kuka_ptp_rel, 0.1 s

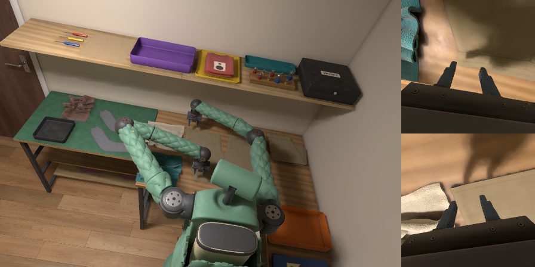R joints 91 0 -98 60 95 -83 60, 904 206 75, 0 -1 -100, -1 -100 1, 50. L joints 100 45 -109 142 84 -77 96, 469 115 69, 0 0 -100, -1 -100 0, 50. Torso joints 571. Base. Camera -547 229 1547, 68 -4 -73, 9 -99 15

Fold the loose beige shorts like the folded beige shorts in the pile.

R: PTP_REL {A1 -0.69, A2 -0.50, A3 -0.22, A4 -0.73, A5 -0.39, A6 0.49, A7 -0.17}
L: PTP_REL {A1 -0.63, A2 -0.25, A3 -0.69, A4 -0.25, A5 -1.14, A6 0.41, A7 0.21}
